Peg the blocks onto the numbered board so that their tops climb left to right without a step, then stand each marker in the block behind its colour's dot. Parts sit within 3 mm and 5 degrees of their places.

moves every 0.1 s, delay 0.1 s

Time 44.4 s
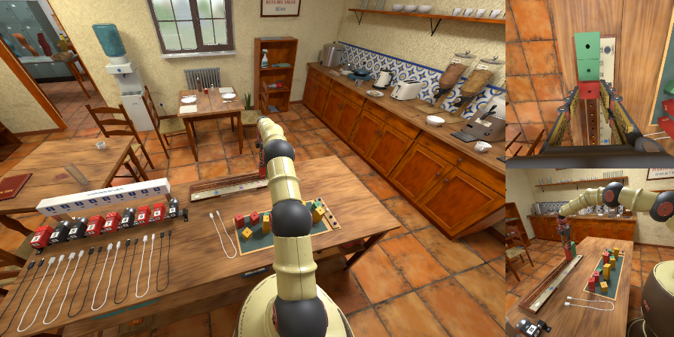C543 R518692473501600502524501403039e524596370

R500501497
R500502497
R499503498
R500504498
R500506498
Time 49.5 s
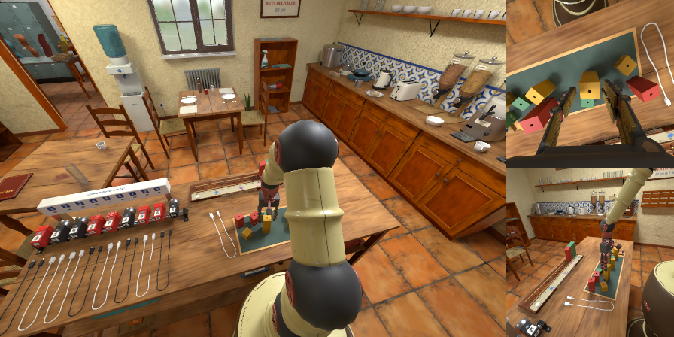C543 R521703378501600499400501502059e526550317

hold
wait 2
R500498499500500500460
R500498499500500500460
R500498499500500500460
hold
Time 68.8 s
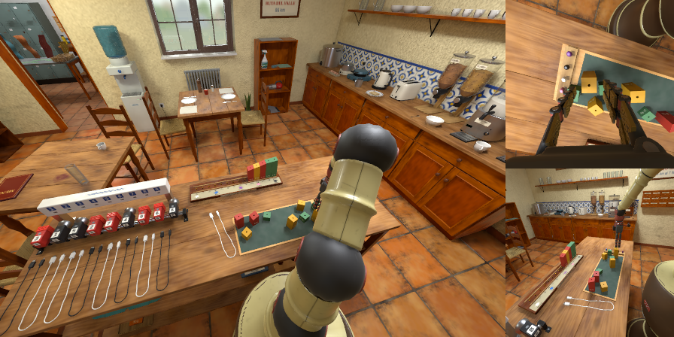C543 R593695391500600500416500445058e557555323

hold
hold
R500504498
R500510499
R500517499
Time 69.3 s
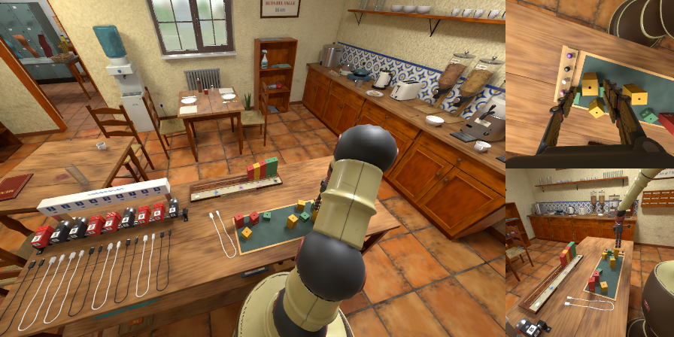C543 R594697391501600499416500446058e558556324

R500520499
R499520498
R500516499
R499511498
R500506498
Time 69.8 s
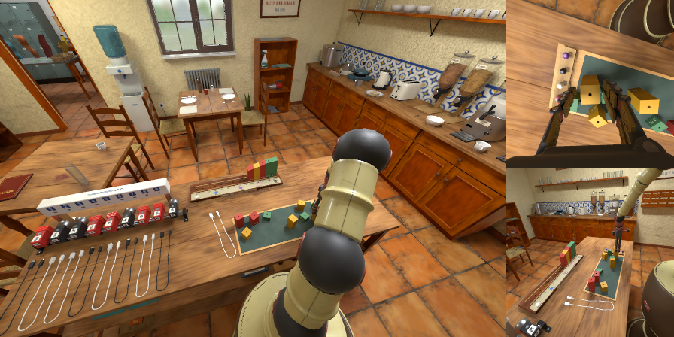C543 R594708391501600499416500446058e560561328

hold
R500499499
hold
hold
R500499498501500500460
R500499498501500500460
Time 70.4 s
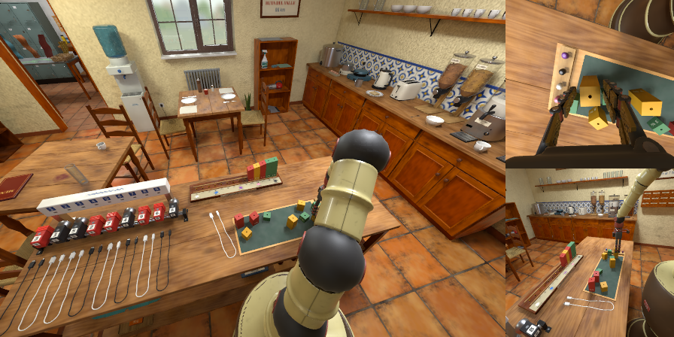C543 R594709391501600500416500445058e561562329

R499498498500500500460
hold
hold
R500498499500500500460
R500498499500500500460
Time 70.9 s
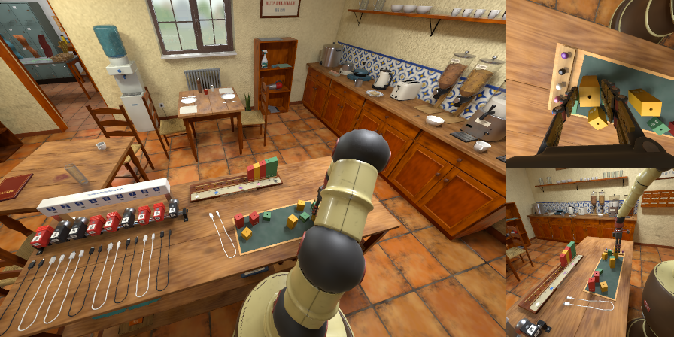C543 R594709390501600500416501446047e560562329

R500498499500500500460
R500498499500500500490
R500498498501500500490
R500499498501500500490
hold
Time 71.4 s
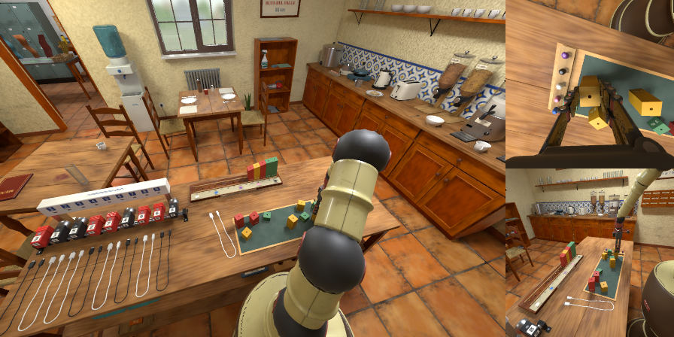C543 R594709390501600500416501446039e560562329

hold
hold
hold
hold
R500492499
R500483499
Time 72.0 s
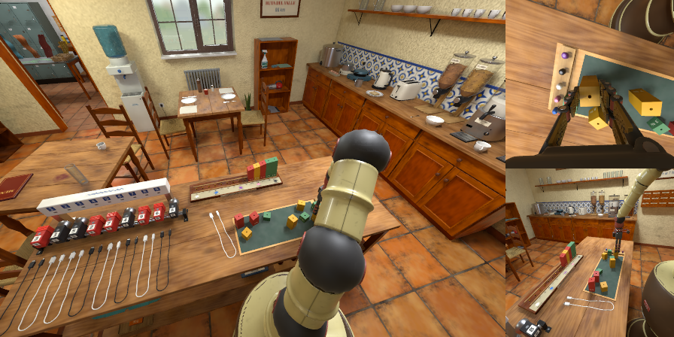C543 R594709391501600500416501446039e561562329

R499468500500501500500
R495456502500503500500
R485448509500508500500
R472447518499513500500
R458447529499520500500
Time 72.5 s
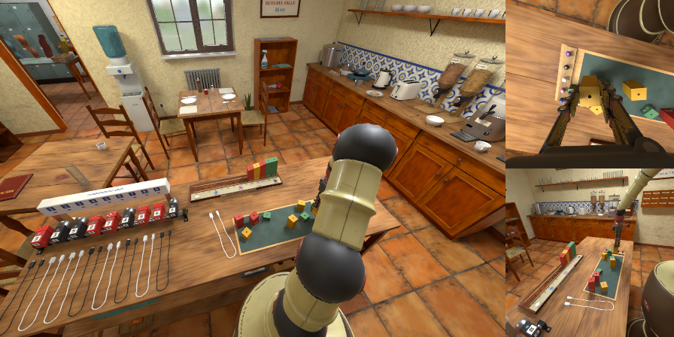C543 R591692392501600501413501450039e555554322

R447447537500526501500
R441447541500530501500
R440448541500530501500
R440453541501530501500
R440460541501531501500
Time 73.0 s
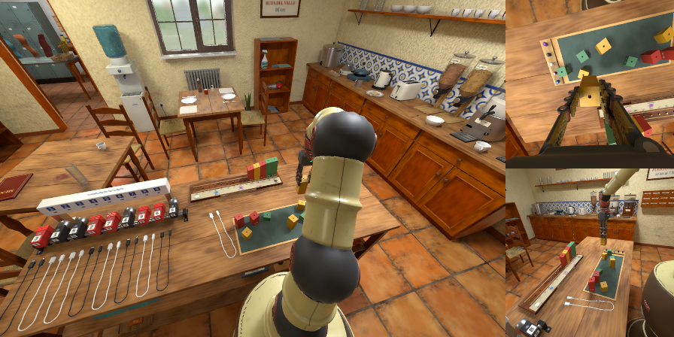C543 R564665412502600499400502495039e542548321

R439471540501531501500
R439481541501530501500
R439490541501530501500
R439496541501530501500
R439504540501530501500
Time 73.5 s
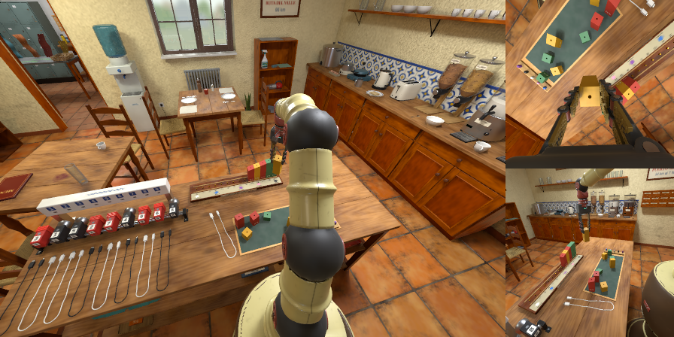C543 R533651434501600499413501549039e531552334

R439511540501531501500
R440522540501531500500
R442532539502529500500
R448541534502525501500
R457544528502521501500
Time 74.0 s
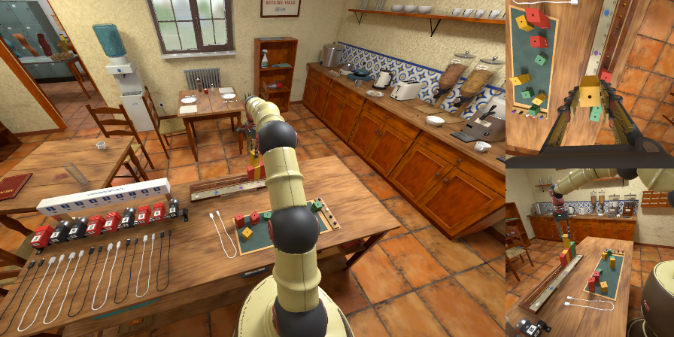C543 R502660456502600499452502588039e517572354

R471545517502515501500
R484545509502509501500
R493543502501504501500
R498542499
R499536499
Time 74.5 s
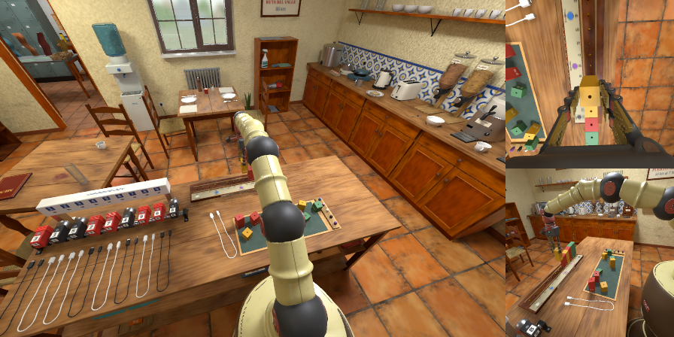C543 R488685465501600500474501597039e510590365

R500529498
R500517498
R500508498
R500501498
hold
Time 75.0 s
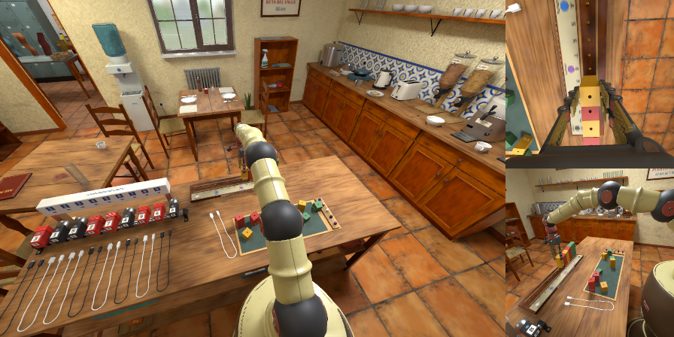C543 R488699465500600500474500597039e509596367

hold
hold
R502499498
R503501498
R503502499501501500500
R502503499
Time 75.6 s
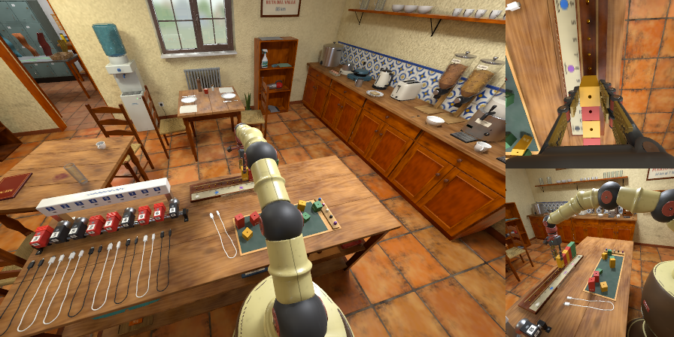C543 R489700465500600500474500597039e510596367

R501502498
R500502498
R500502498
R500503498
R500504498
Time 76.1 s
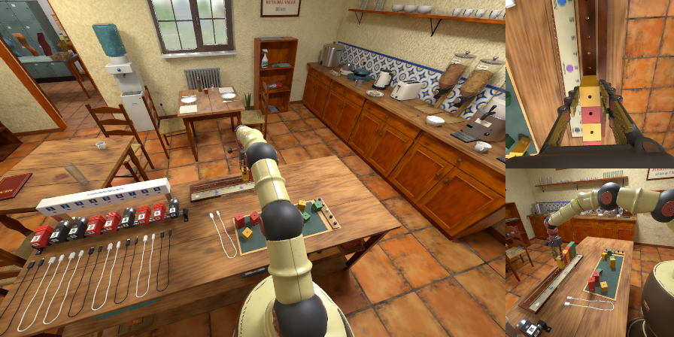C543 R489702465500600501475499597039e510597367

R500504499
R500503499
R500501498
hold
hold
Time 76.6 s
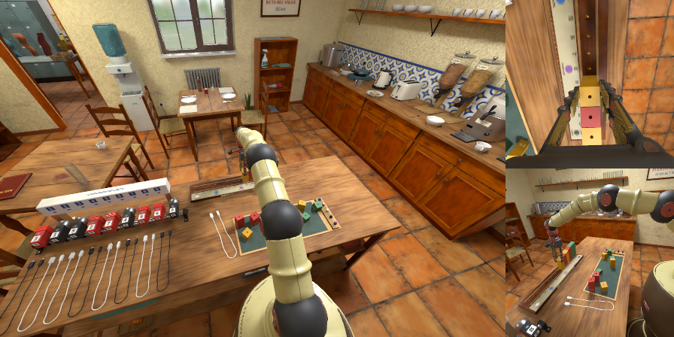C543 R489705466500600500475500597039e510599368

R500500498500500500519
hold
hold
hold
hold
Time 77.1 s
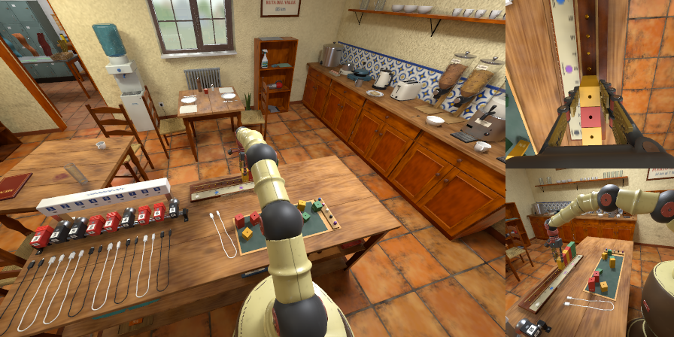C543 R489705466500600501475500597039e509599368

hold
hold
hold
R500495498
R500490498
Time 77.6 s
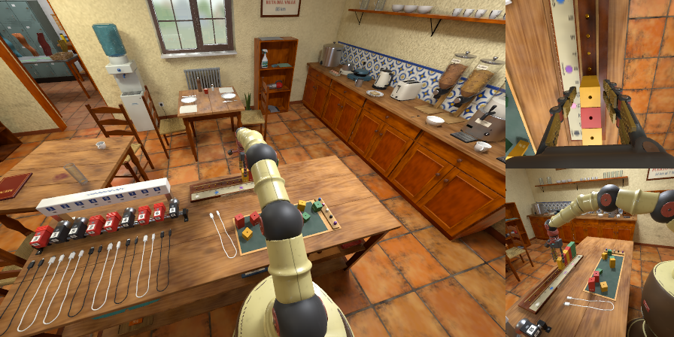C543 R489705465500600501475499597058e510599368

R500481498
R500470498500499500500
R500462492500495500500
R499460482500489500500
R498463468500481500500
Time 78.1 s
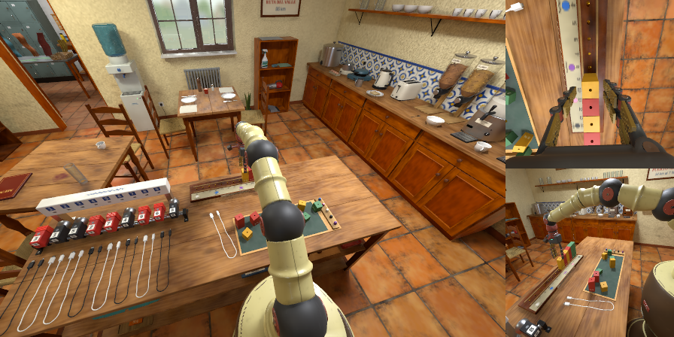C543 R489694464500600501472499596058e510592365

R497469454500471499500
R497479443499464499500
R497487438499461500500
R497494436499460500500
R497499435499459499500
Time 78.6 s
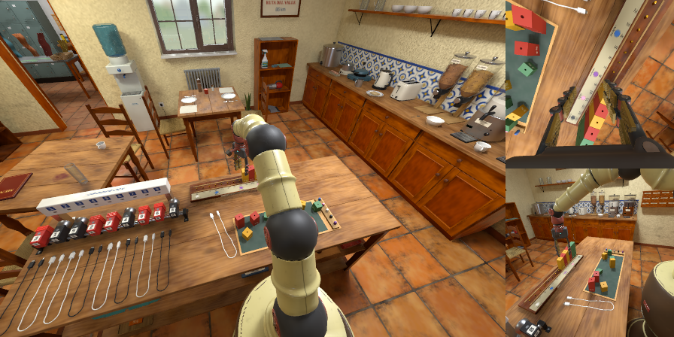C543 R488681441500600502426499568058e511568346

R497505435499459499500
R496512436498459500500
R497520437498460500500
R497526438499461499500
R498527444499464499500
